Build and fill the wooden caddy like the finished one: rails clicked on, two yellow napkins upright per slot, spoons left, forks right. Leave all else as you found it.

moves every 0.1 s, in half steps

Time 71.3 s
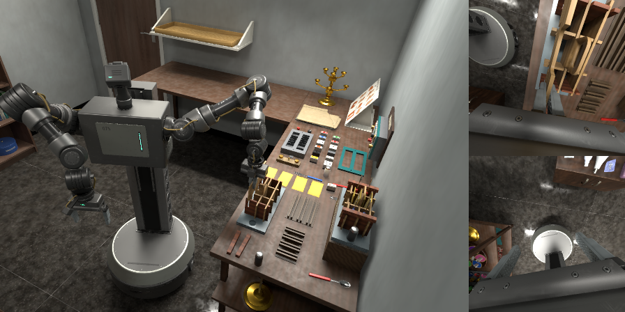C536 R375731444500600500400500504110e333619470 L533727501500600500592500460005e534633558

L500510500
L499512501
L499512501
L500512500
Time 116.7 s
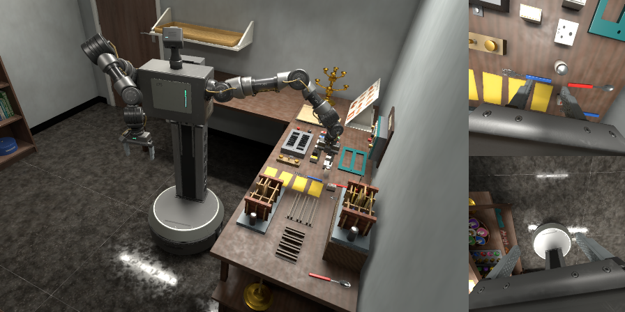C536 R402712529500600500402500522110e365601561 L639742575499600500591501458056e586635597

L569540534
L546528522
L522512512501498499500
hold
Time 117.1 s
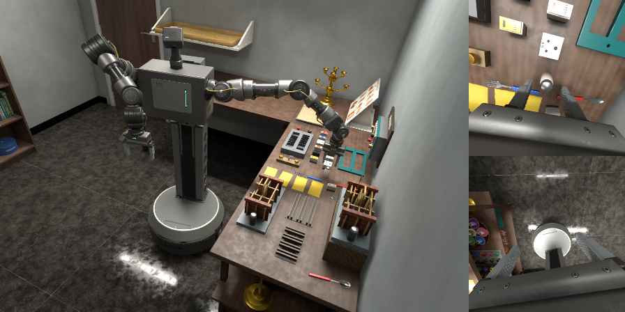C536 R402712529500600500402500522110e365601561 L648747579499600500591501459056e588646595

hold
hold
hold
L500516497
L497530494
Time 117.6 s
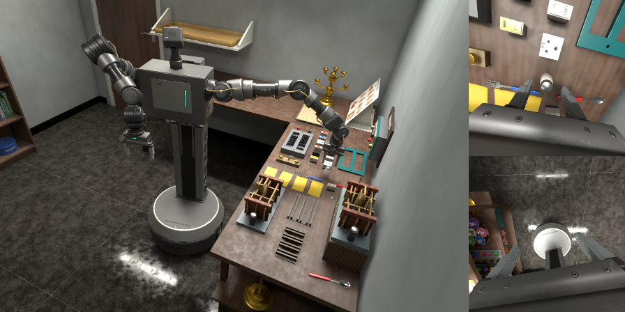C536 R402712529500600500402500522110e365601561 L648748579500600500591500460056e588647595

L496544493499500499500
L499542493
L497538494
L499528496
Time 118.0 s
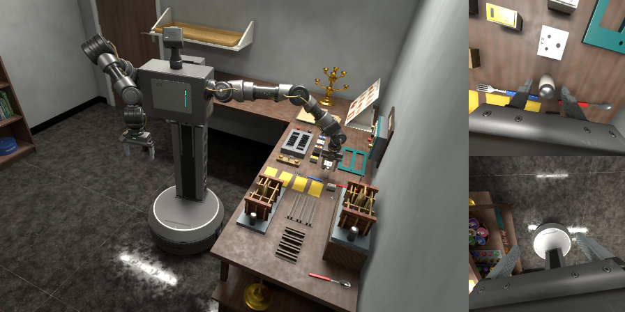C536 R402712529500600500402500522110e365601561 L647756578500600500591500460056e589653593

L497516497
hold
hold
L500498503500500500460
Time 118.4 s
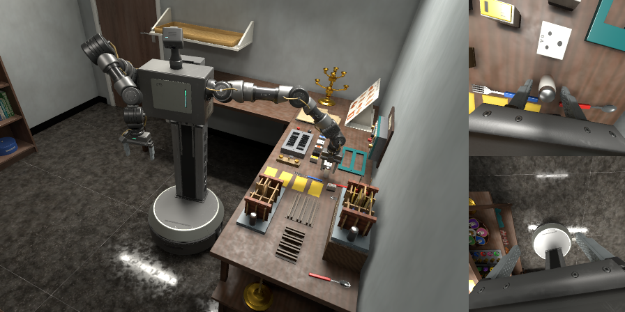C536 R402712529500600500402500522110e365601561 L647758577500600500591499460056e589654592

L500500500500500500460
L500500500500500500460
L500500500500500500461
hold
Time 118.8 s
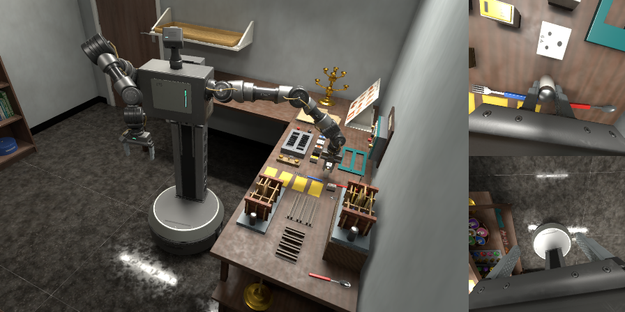C536 R402713529500600500402500522110e365601561 L647758577500600500591500460029e589654592

hold
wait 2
L497476500
L487456498499500501500
L458444485497500503500
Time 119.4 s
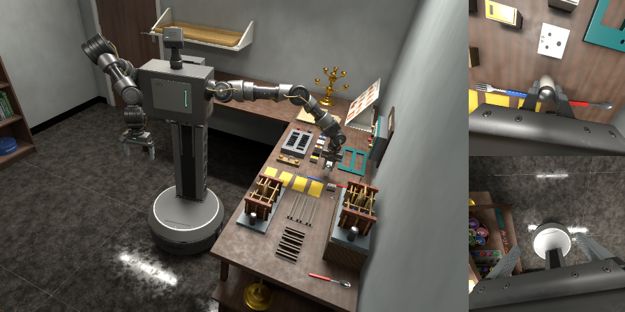C536 R402713529500600500402500522110e365601561 L646754577500600500592500460029e589650594

L420450468496500504500
L393464458493500504500e489424541
L378480453491500505500e491442542
L375494450491500505500e492460535
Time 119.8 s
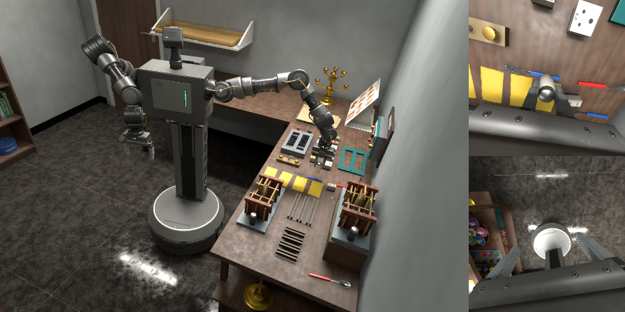C536 R402713529500600500402500522110e365601561 L627747570498600495592500460029e587635601

L377498452491500505500
L375500450491500505500
L374498452491500505500
L374498452491500505500
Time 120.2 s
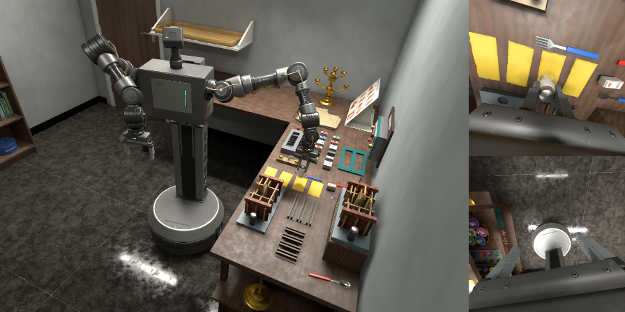C536 R402712529500600500402500522110e365601561 L602747560495599490591500460029e585630605

L377498452491500505500
L375500450491500505500
L379500452493500504500e507524490
L393502458493500504500e507528485
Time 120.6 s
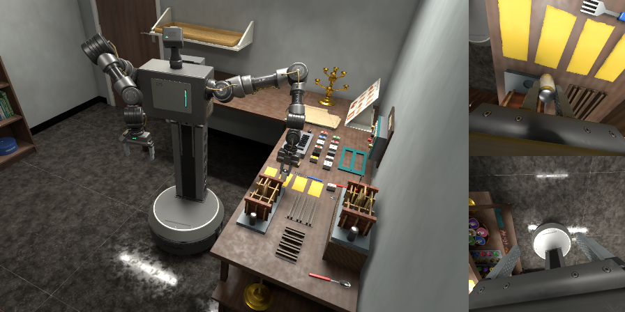C536 R402713529500600500402500522110e365601561 L577747550493598484591500460029e586633603

L416504467494500503500
L445514480496500501500
L472522491
L492518497499500501500
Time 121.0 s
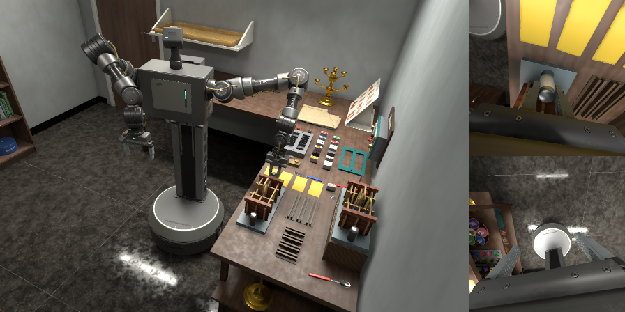C536 R402712529500600500402500522110e365601561 L565750545492598481592500460029e587638599

hold
hold
hold
hold
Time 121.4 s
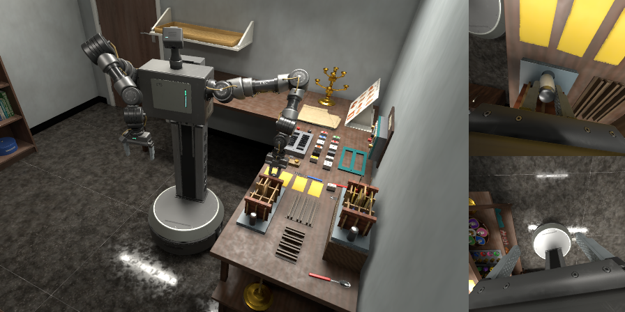C536 R402712529500600500402500522110e365601561 L565751545491598481592500460029e587638599

hold
L500500500
L500504500
L500508497500502500500
L500510497501502499500
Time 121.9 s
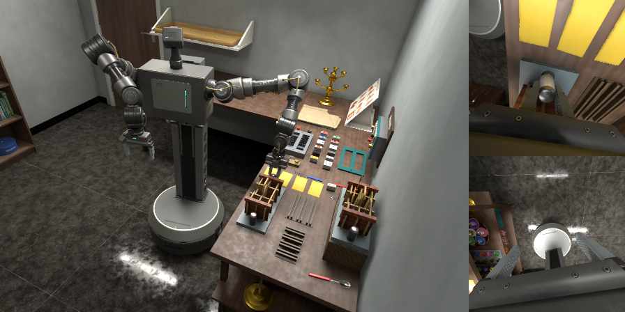C536 R402712529500600500402500522110e365601561 L565752544491598481591500459029e587639598

L500512497
L501510499
L503506503
L503502509
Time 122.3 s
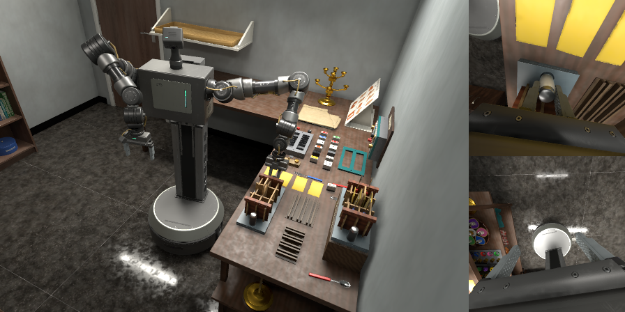C536 R402713529500600500402500522110e365601561 L565754544492598481591500459029e588640597

L503502511501500499500
L500502503509500497500
L499502499514500495500
L499504499517500492500
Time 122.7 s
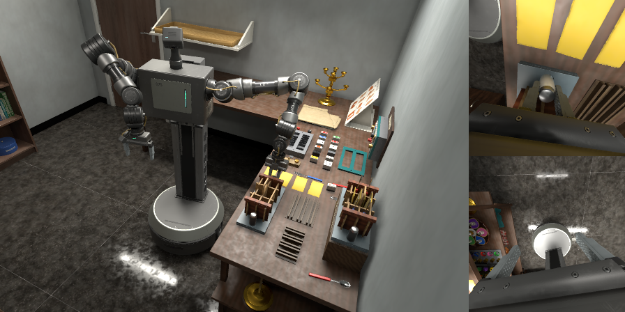C536 R402712529500600500402500522110e365601561 L565754545493599486591500459029e588642595

L500504497514500492500
L500502497513500493500
L499502496511500495500
L497502497511500495500
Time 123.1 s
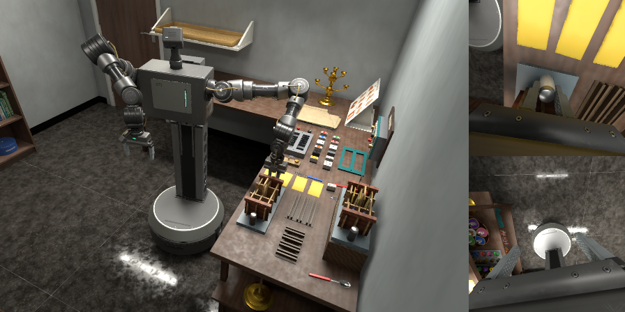C536 R402713529500600500402500522110e365601561 L565755544498600496591500459029e588647590

L497504497510500496500
L497508497
L499510499
hold
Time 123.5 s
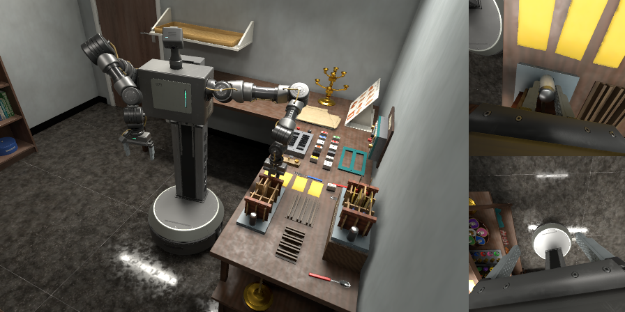C536 R402712529500600500402500522110e365601561 L565756543500600500591500459029e588651587

L500498500
hold
hold
hold
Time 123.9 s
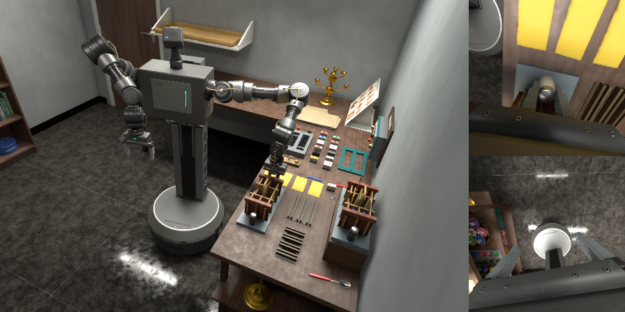C536 R402713529500600500402500522110e365601561 L565756543500600501591500459029e588651588

hold
hold
L499500499500500500517
hold
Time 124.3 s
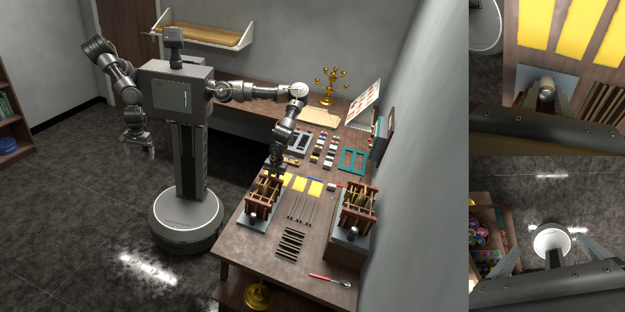C536 R402712529500600500402500522110e365601561 L565756543500600500591500459029e588651588

hold
hold
L499486501
L500460500
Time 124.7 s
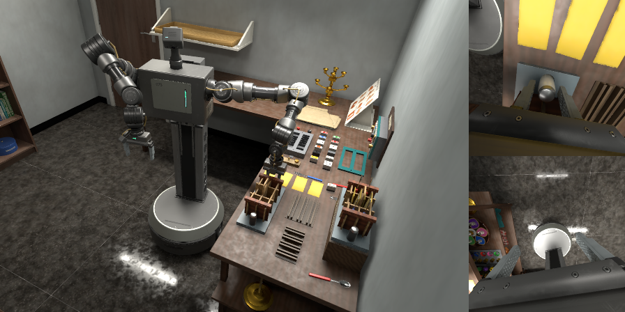C536 R402712529500600500402500522110e365601561 L565755543500600500591500459046e588651588

L501430501
L500406500
L499388501
L499374501e488422531
